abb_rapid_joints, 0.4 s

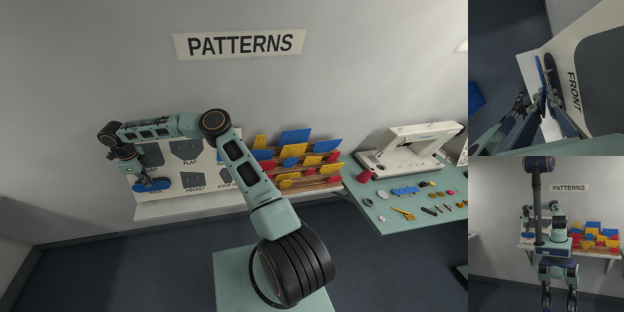R joints -12 78 76 71 -72 82 -9, 450 441 159, -3 0 -100, 100 -1 -3, 4. Torso joints 438. Base. Head -10 48. Camera -3 121 773, 66 -12 -74, -18 -98 0
MoveAbsJ [-11.8,77.5,76.1,71.4,-71.8,81.7,-9.3], vmax, fine, tool0;
g_MoveTo 4.1;
Set_torso [437.9];
Set_base [0.0,0.0,0.0];
Set_head [-10.1,47.9];

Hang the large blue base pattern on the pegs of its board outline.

MoveAbsJ [-12.2,77.7,75.7,70.1,-72.1,81.6,-10.1], vmax, fine, tool0;
g_MoveTo 8.1;
Set_base [0.1,0.0,0.0];
